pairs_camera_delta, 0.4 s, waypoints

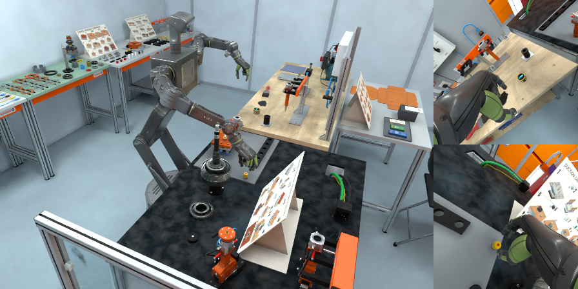R 147 106 1516, -4 83 55, 89 29 -36, 34, tips 15 22 124, 24 72 125, 6 71 125, -10 41 66, -21 39 59. L 179 -463 2161, -3 84 54, -84 -31 44, 34, tips 15 -13 124, 15 -80 125, 6 -43 74, -10 -40 66, -21 -39 60. Base. Camera 1834, 3 -84 -54

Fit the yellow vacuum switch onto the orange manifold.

R: position x=-3 y=+32 z=+17 rotation rx=-1.2 ry=+2.5 rz=+1.5 thumb thumb_x=+1 thumb_y=+3 thumb_z=+0 middle middle_x=+0 middle_y=-1 middle_z=-1 ring ring_x=+0 ring_y=+0 ring_z=+0 little little_x=+0 little_y=+0 little_z=+0 | L: position x=-1 y=-1 z=+0 rotation rx=+0.0 ry=+0.1 rz=-0.1 grip=+1 thumb thumb_x=+0 thumb_y=+0 thumb_z=+0 index index_x=+1 index_y=+1 index_z=-1 middle middle_x=+0 middle_y=+0 middle_z=+0 ring ring_x=+0 ring_y=+0 ring_z=+0 little little_x=+0 little_y=+0 little_z=+0 | base forward=+0 left=+0 turn_left=+0.0
